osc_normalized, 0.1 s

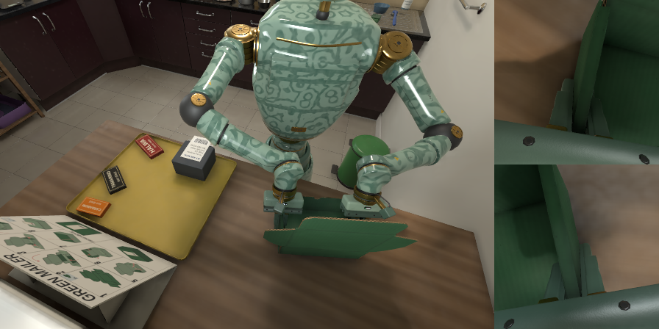R 558 -74 21, 41 1 -91, 2 -100 0, 10. L 558 157 28, 46 1 -89, 3 -100 1, 9. Base. Camera 876 -161 702, -64 -4 -77, -8 100 2

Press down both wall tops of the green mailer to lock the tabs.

[0.000, 0.000, 0.000, 0.000, 0.000, 0.000, 0.86, 0.001, 0.000, -0.043, 0.000, 0.000, 0.000, 0.86, 0.000, 0.000, 0.000]
